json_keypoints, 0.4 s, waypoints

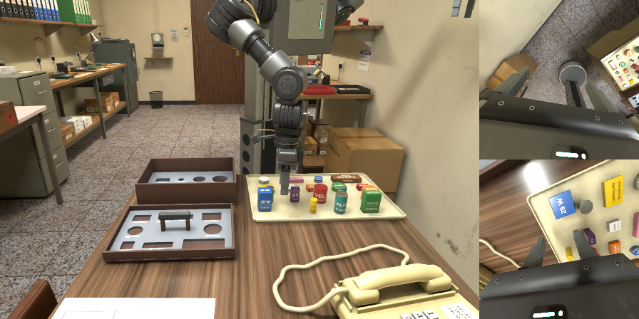R 498 -457 94, -1 0 -100, -75 67 1, 54. L 539 377 566, 0 0 -100, 0 -100 0, 110. Base. Camera 1045 -1031 489, -74 56 -37, 60 80 0
{"right": {"points": [498.3, -457.3, 214.1, 525.1, -481.9, 93.9, 469.9, -432.6, 94.3]}, "left": {"points": [539.0, 377.1, 686.4, 538.9, 312.1, 566.4, 538.9, 442.1, 566.4]}, "base": [0.0, 0.0, 0.000]}

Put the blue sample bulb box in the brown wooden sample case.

{"right": {"points": [483.3, -465.0, 214.5, 497.0, -499.3, 94.5, 469.2, -430.7, 94.6]}, "left": {"points": [538.5, 376.9, 686.7, 538.5, 311.9, 566.6, 538.4, 441.9, 566.7]}, "base": [0.0, 0.0, 0.001]}
